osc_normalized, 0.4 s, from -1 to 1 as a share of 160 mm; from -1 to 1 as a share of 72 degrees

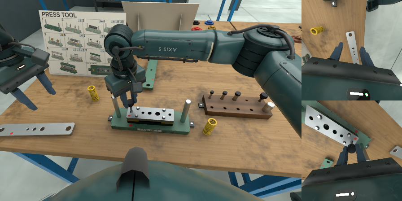R 432 36 965, 0 0 -100, -57 82 0, 24. L 399 271 1041, 0 0 -100, -89 46 0, 52. Base. Head -5 48. Camera 108 -7 1324, 67 -6 -74, -9 -100 0

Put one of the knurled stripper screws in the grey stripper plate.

[0.000, 0.000, -0.046, 0.000, 0.000, 0.000, 0.99, 0.000, 0.000, 0.000, 0.000, 0.000, 0.000, 0.06, 0.000, 0.000, 0.000, 0.000, 0.000]
